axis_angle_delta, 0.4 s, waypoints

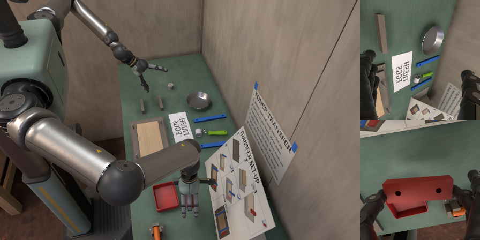R 511 -332 134, 1 1 -100, -20 -98 -1, 93, tips 0 -58 145, 23 78 145, 0 53 146, -23 78 145. L 482 333 202, 66 -14 -74, 75 4 66, 126, tips 0 76 145, 23 -74 147, 0 -74 147, -23 -74 147. Base. Camera 397 -789 1108, 12 66 -74, 98 -21 -2

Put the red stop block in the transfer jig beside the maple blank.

right position: -4.5 10.2 -0.1; rotation: 0.00 0.02 -1.00 24.8; gripper: 7.8; thumb: 0.0 3.7 -0.3; index: 0.0 0.0 0.0; middle: 0.0 -5.4 -1.3; ring: 0.0 0.0 0.0
left position: 0.1 0.1 -0.1; rotation: -0.45 0.89 0.07 0.1; gripper: 12.6; thumb: 0.0 0.0 0.1; index: 0.0 0.1 0.0; middle: 0.0 0.1 0.0; ring: 0.0 0.0 0.0
base: 0.0 0.0 0.0
